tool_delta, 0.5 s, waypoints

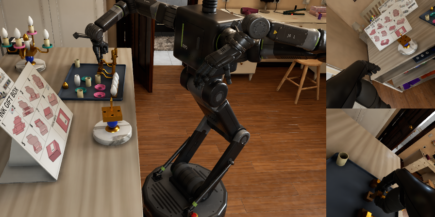R -326 709 1655, 5 100 1, 2 -1 100, 7, tips 14 35 124, 23 57 126, 6 56 125, -10 41 57, -22 41 52. L 193 467 943, -1 100 0, 97 1 23, 96, tips 15 12 123, 21 -106 124, 4 -106 125, -13 -107 122, -28 -104 102. Base. Camera 1652, 3 52 85, 100 -5 0

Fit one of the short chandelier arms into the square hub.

R560420442498499460493t503521492i497486495m499492496r500502499l500501499 L499499500500500500500 B500500500
